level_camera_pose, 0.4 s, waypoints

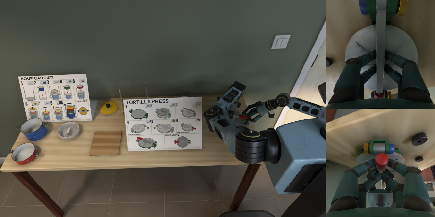R 457 1003 920, -68 71 18, -24 1 -97, 19, tips 18 -15 130, 19 20 130, -19 5 130, -19 -4 130. L 349 1031 948, -14 99 3, 25 0 97, 7, tips 18 12 130, 19 -11 131, -19 -11 130, -19 13 130. Base. Camera 1080, -3 71 70, 100 4 0
R614751480432571518476501403019t500500500i500500500m500500500r500500500 L587758487486599503525500597007t500500500i500500500m500500500r500500500 B500500500

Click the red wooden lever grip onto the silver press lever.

R612751481432571518476501403004t500525488i501460474m500465471r500535470 L587757487487599504524500597000t500474485i500537472m500537472r500462473
